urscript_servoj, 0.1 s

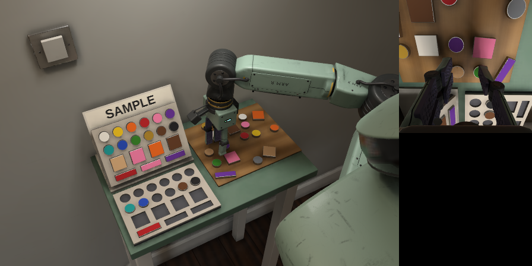R joints 65 101 -81 115 -76 92 -36, 661 -43 58, 1 2 -100, -100 6 -1, 40. Torso joints 561. Base. Camera 63 354 833, 61 -35 -72, -51 -86 -1
servoj([1.1331, 1.7654, -1.4144, 2.0003, -1.3237, 1.6109, -0.6198])
rq_move(169)
set_torso([0.561])
set_base([0.000, 0.000, 0.0000])

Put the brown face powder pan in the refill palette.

servoj([1.1425, 1.7585, -1.4398, 1.8737, -1.3568, 1.6320, -0.7682])
set_base([0.000, 0.000, -0.0001])
